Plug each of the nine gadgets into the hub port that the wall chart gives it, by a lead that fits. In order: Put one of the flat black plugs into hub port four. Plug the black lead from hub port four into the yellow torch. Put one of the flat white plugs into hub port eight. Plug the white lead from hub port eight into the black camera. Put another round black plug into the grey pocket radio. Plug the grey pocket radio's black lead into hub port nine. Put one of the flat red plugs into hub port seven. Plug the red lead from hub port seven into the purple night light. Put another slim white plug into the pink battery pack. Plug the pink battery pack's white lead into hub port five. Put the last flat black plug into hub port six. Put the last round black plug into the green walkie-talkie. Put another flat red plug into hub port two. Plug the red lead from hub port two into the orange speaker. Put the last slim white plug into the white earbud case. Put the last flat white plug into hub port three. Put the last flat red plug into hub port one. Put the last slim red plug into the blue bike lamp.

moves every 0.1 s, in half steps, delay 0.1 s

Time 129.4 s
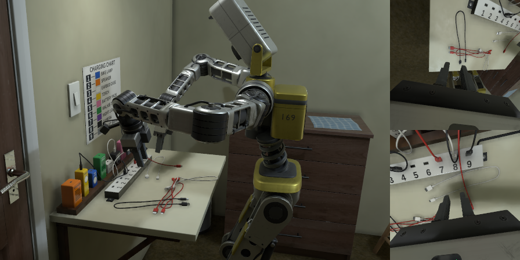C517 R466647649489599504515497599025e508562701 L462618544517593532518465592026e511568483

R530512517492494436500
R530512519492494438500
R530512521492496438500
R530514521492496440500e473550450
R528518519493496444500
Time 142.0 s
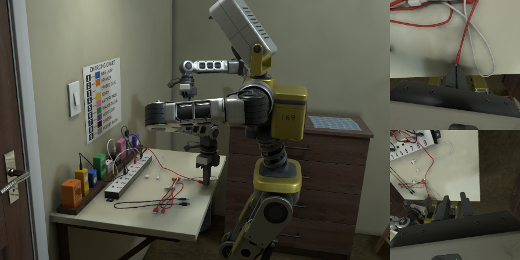C517 R493618695504593464519534592026e561567732 L515666611499600501545499590001e473585559

R507518445491498489500 L500476500529502483500
R511524423487498485500e465492495 L500480502542502478500e504504391
R515528408484498481500 L500484502548500473500e514510374
R515528404484498481500 L502486502552500473500e526512375
R517532404484496479500 L502488502551502471500e535514384
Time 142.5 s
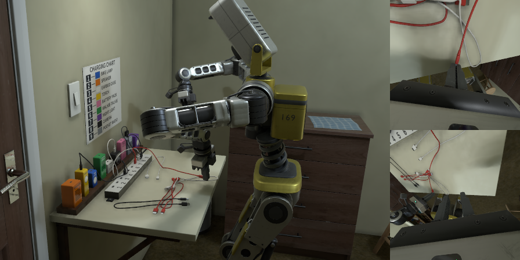C517 R496624677517588455522541588026e554566731 L515660611517593534541462583001e473584536

R515530406484496479500 L502486502549502471500e535506406
R513526422486498483500 L500488502542500478500e524494439
R510520441489500489500 L500492502533500485500e511486469
R509516449491500489500 L502492502527502485500e508494483
R508518441489498487500 L500492502523500488500e518516474
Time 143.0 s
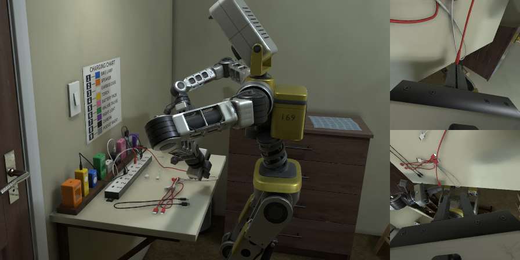C517 R500631656530578446527548584026e540567727 L516657611534568565531427561001e480584516

R511524423487498485500 L498494502521500490500
R516528410484498481500 L500496502517500492500
R515530404484498481500 L500498500
R515532406484498481500e440538458
R514534414484498483500
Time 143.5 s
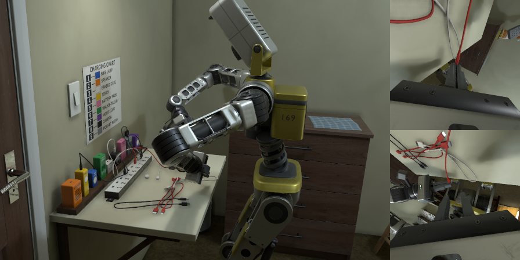C517 R503637634543565437533553578026e526574719 L516656612538556573525417550001e486592508

R513540428489498487500
R511546451493500491500
R509544471496500496500
R507534485
R505522493
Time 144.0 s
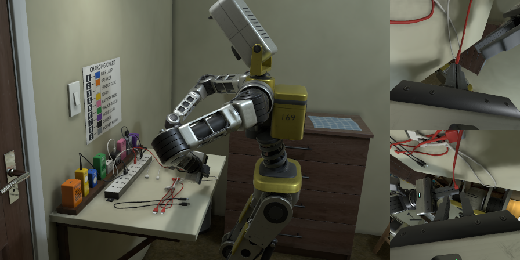C517 R506648619550555433537556574026e516586710 L516656612538556573525417550001e486592508

hold
hold
hold
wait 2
R502504498500500498500
R503506494502500498497
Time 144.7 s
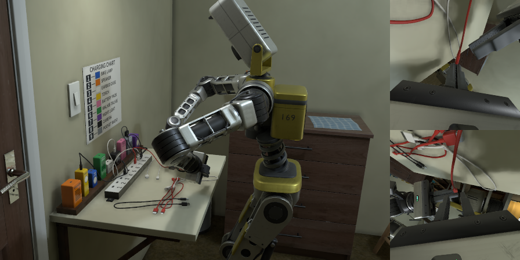C517 R507650619549556433537556574026e516587709 L516656612538556573525417550001e486592508

R507510489502498498500
R511512487504498498500
R515516485504498496500
R512514483504498496500e484502481
R509512487502498498500
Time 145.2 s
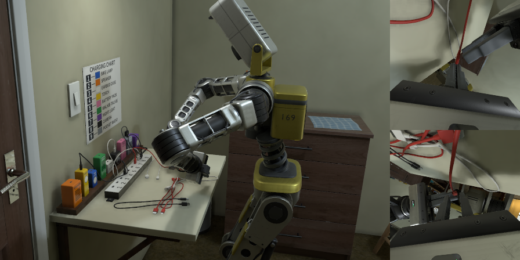C517 R509653616552556435538553576023e514589707 L516656612538556573525417550001e486592508

R505508491502498500497
R504504498500500500497
R500500500500500500500
hold
R500500500500500500480
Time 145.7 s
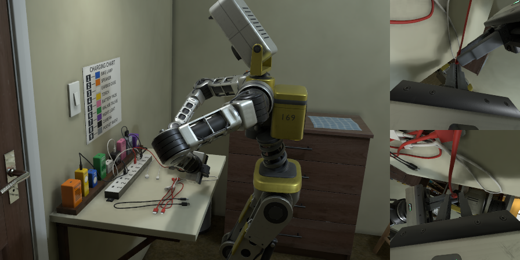C517 R510655614553556436538552577020e512589705 L516656612538556573525417550001e486592508

hold
hold
hold
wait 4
L500500500500500500515
hold
